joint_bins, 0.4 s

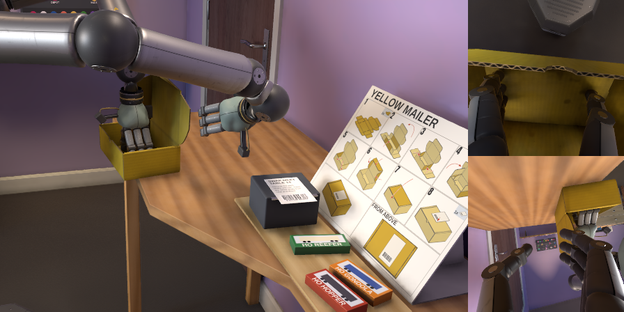R joints 99 41 -121 63 -27 75 -37, 631 -188 971, -18 87 -46, -98 -17 8, 45, tips 0 -32 145, 23 31 147, 0 30 146, -23 30 146. L joints 107 4 -118 102 -60 11 107, 451 -26 837, 0 -1 -100, -17 99 -1, 126, tips 0 76 144, 23 -74 147, 0 -74 146, -23 -74 147. Torso joints 674. Base. Camera 258 -1339 1386, 31 87 -38, 95 -32 5

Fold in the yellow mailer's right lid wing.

125 128 139 142 127 113 134 90 128 128 128 128 128 128 128 128 128 128 128 128 127 128 127 127 128 127 127 255 128 128 128 128 128 128 128 128 128 128 128 128 128 128 128 128
